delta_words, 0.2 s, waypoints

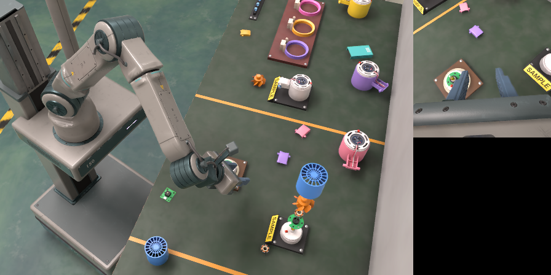R 86 1026 606, 57 73 39, 57 0 -82, 46. Base. Camera 1140, 0 82 58, 100 0 0

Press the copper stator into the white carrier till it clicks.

R right 23 down 5 near 58 ccw 1 tipright 1 B500500500
